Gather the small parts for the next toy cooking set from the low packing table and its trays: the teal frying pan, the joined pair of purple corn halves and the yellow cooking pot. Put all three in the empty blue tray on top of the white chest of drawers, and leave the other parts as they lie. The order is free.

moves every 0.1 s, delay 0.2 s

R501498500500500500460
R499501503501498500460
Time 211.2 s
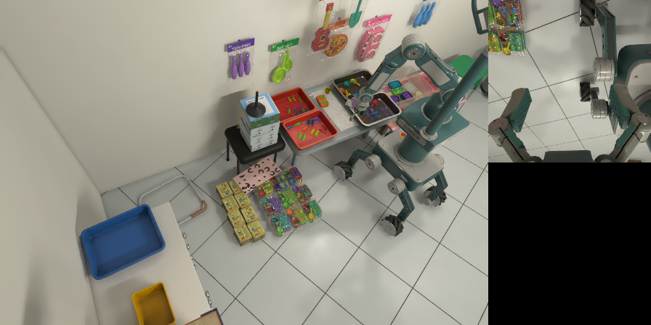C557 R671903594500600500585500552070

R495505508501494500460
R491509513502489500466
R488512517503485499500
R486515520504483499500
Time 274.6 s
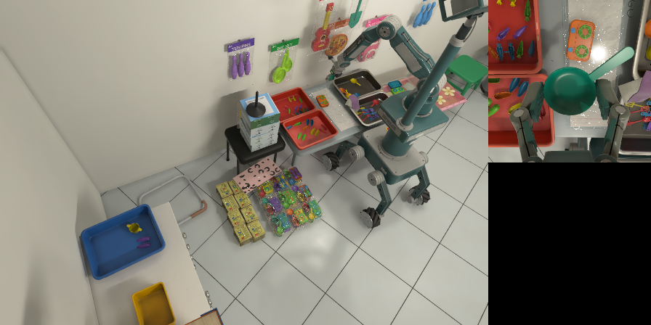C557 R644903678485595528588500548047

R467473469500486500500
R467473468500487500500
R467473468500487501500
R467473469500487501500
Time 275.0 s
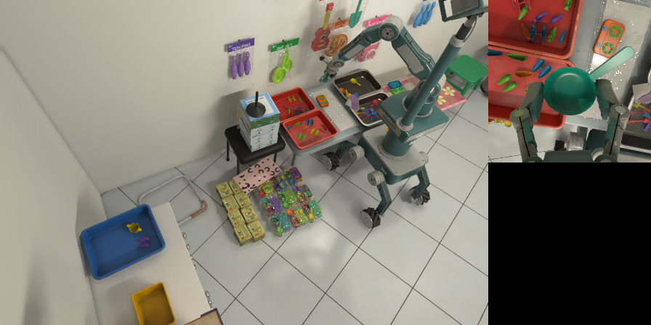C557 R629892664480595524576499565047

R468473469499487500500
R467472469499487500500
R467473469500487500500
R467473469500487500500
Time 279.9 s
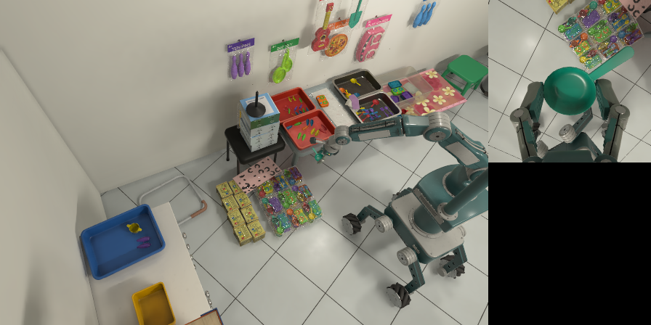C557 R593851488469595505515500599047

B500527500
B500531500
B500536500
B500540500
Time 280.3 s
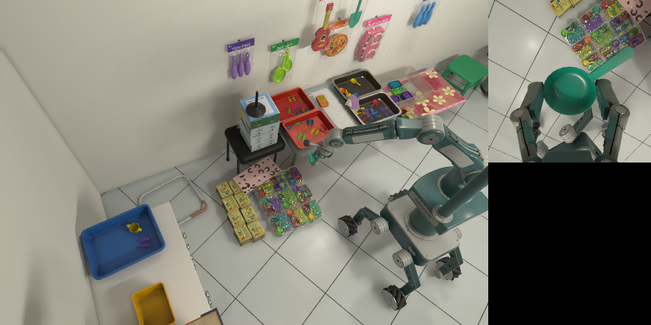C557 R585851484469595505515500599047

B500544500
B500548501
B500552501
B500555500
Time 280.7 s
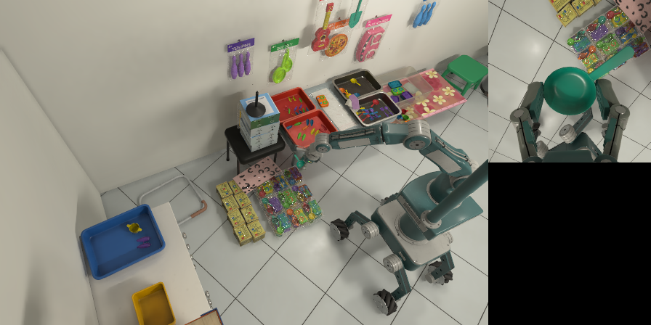C557 R569851476469595505515500599047

B500558500
B500562500
B500565501
B500567501
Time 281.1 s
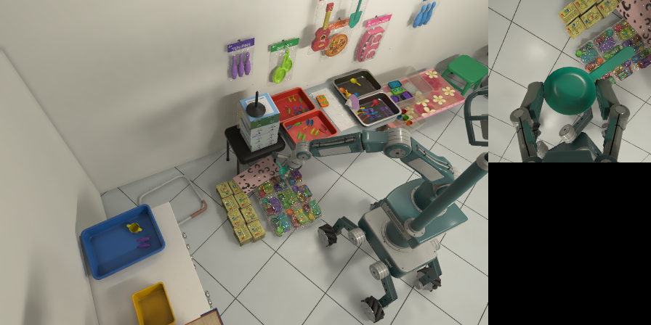C557 R546851466469595505515500599047

B500568500
B500569500
B500571501
B500572501
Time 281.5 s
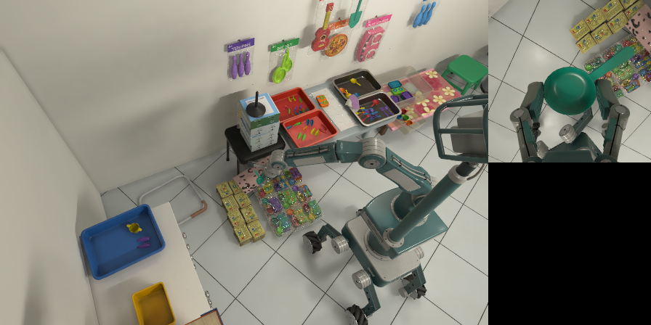C557 R519852453469595505514500599047

B500573500
B500573500
B500573501
B500572501
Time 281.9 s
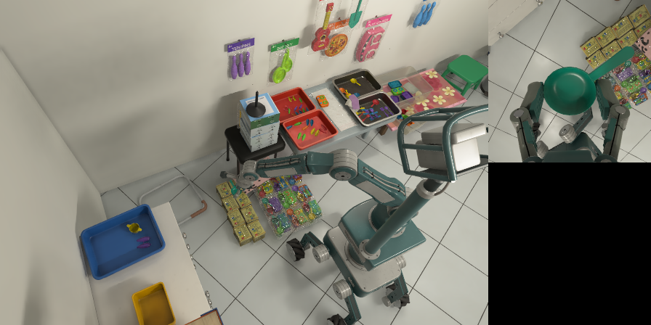C557 R490851440469595504514500599047

B500571500
B500570500
B500569501
B500567501
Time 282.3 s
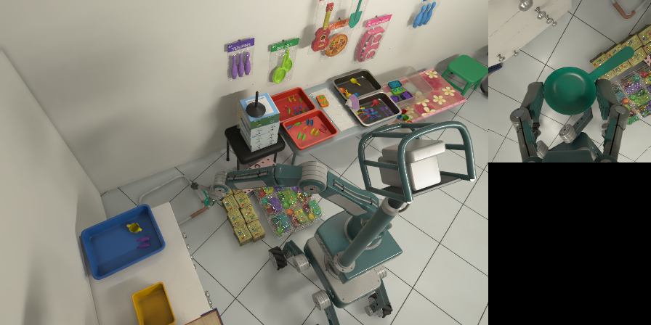C557 R461851426469595504514500599047

B500564500
B500562500
B500559500
B500556500
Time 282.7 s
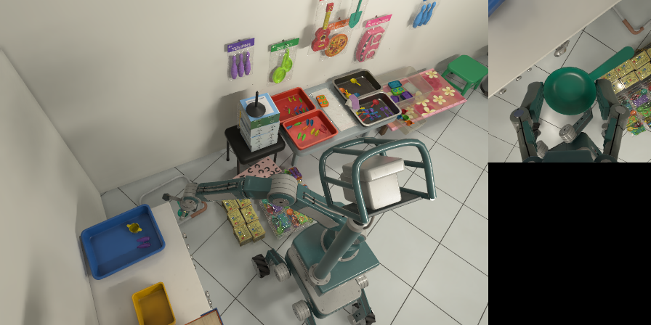C557 R436852415469595504514500599047

B500552501
B500548501
B500544500
B500541500
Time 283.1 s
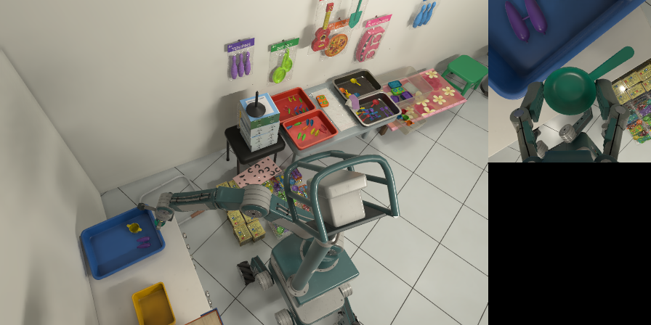C557 R410852403469595504514500599047

B500537500
B500532500
B500526500
B500521500
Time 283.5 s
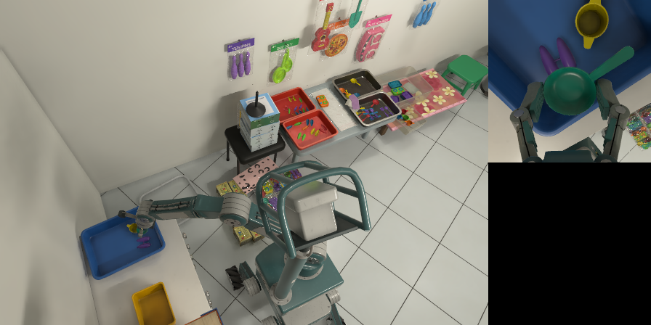C557 R395851396469595504514500599047

B500517500
B500513501
B500507501
hold
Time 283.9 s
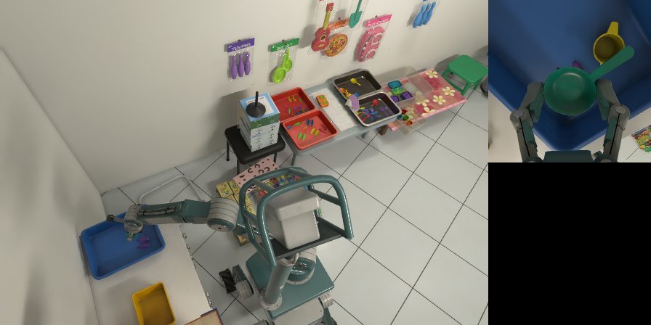C557 R385851391469595504514500599047

hold
hold
hold
hold
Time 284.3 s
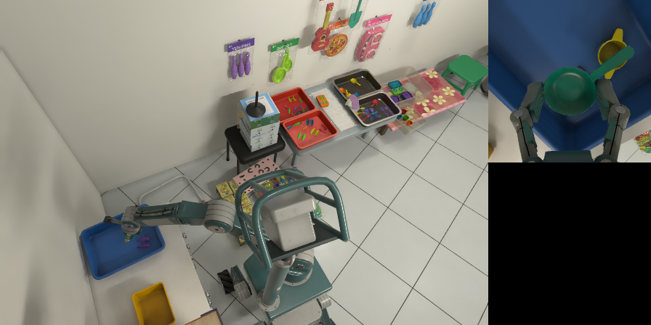C557 R383851390469595504514500599047

R492504496
R483511494500501500500
R479521495
R480528497
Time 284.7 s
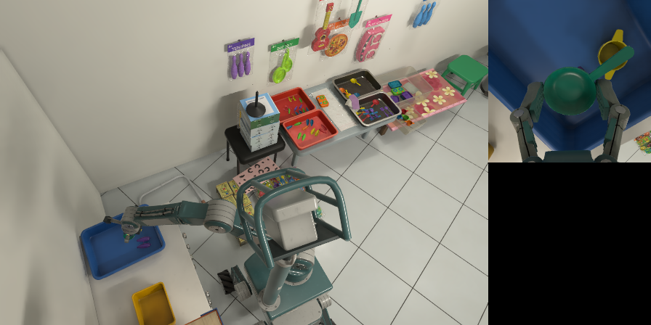C557 R383851390469595504514500599047

R484533498500500500500
R489532500
R493525501
R495516501
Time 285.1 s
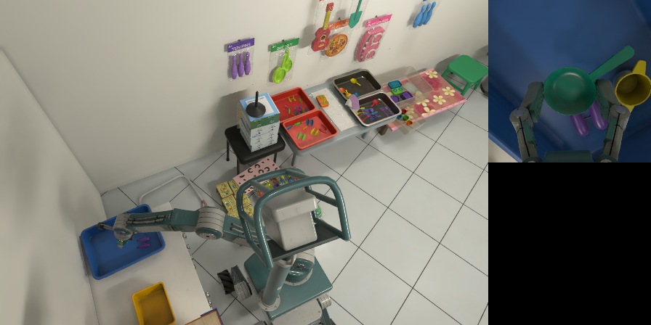C557 R372865388470595504515500599047

R497511500
R499509500
R499504500
hold
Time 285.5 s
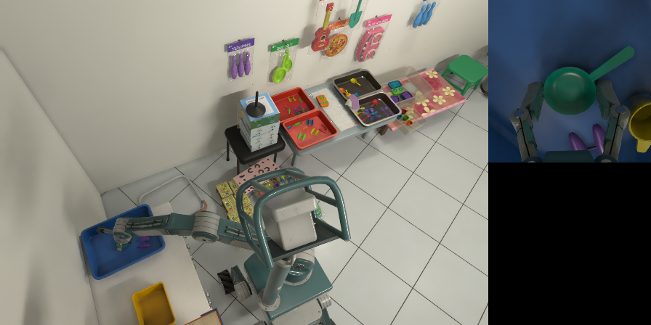C557 R369874388470595504514500599047

hold
hold
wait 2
R503498500
hold
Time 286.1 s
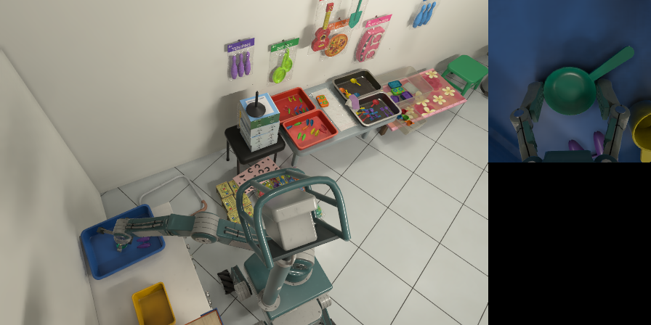C557 R369876388470595504514500599047

hold
R501498499
hold
R501498499500500500511
R502497500
hold
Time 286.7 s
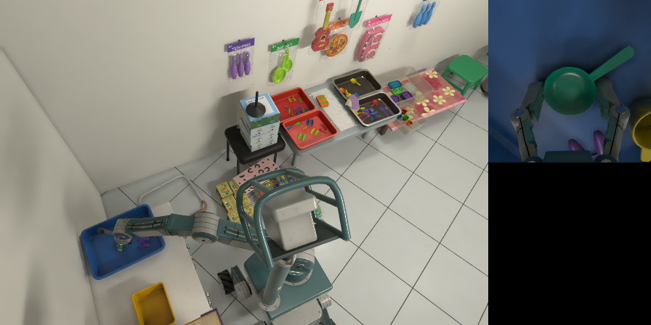C557 R369876388470595504514500599047

hold
R502497499
R504489499
R507478499500500500512
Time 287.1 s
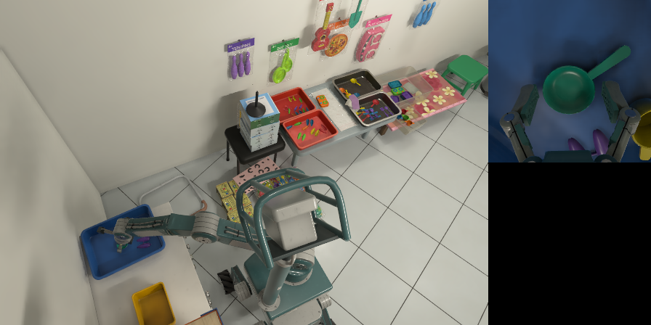C557 R369875389470595504514500599058

R511467498
R514459498
R517456497500500498500
R522459496500500495500
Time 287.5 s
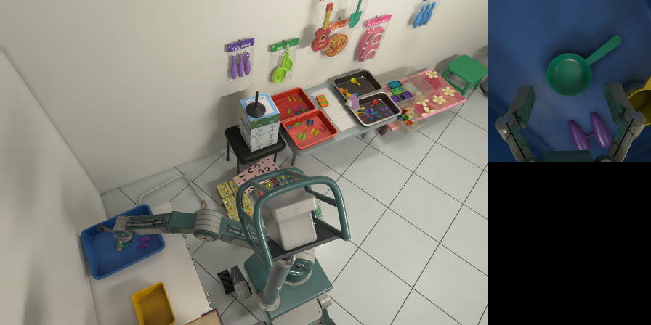C557 R372867388470595504515500599068

R526472495499500490500
R528486495498500485500
R527494495498500484500
R524496495498500486500
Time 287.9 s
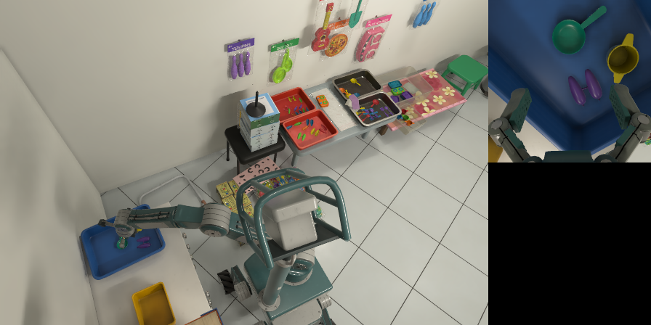C557 R381851387477597504515500599070

R518497496498500490500
R512498498499500493500
R507498499
R503499499500500498500
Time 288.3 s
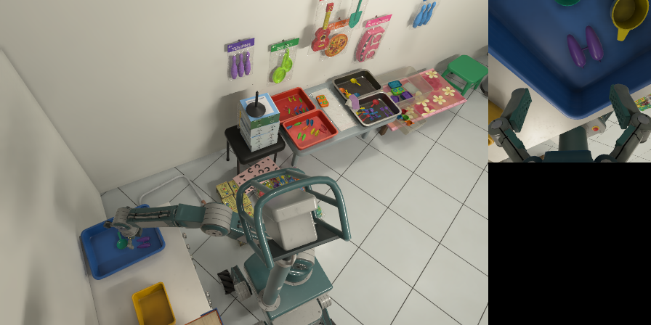C557 R390850385496600501515500599070

hold
hold
hold
hold
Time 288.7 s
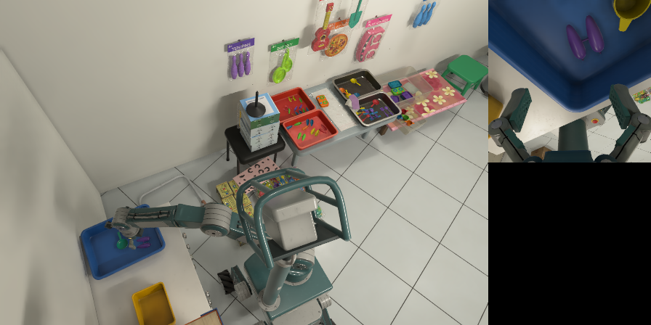C557 R392850384500600500515500599070

hold
hold
hold
hold
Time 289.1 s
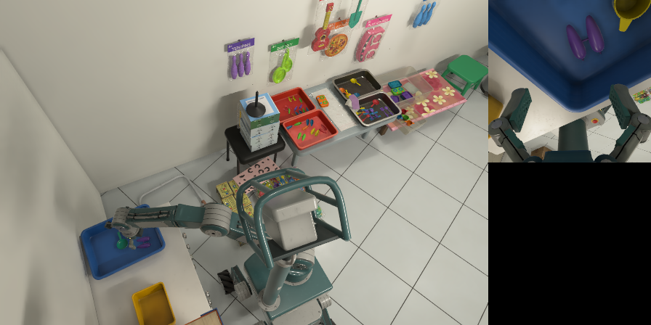C557 R392850384500600500515500599070

hold
hold
hold
hold
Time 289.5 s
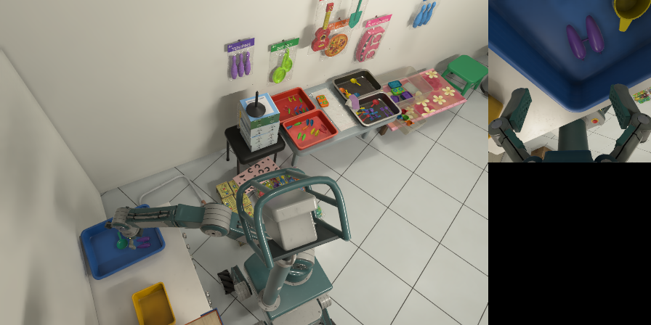C557 R392850384500600500515500599070

done
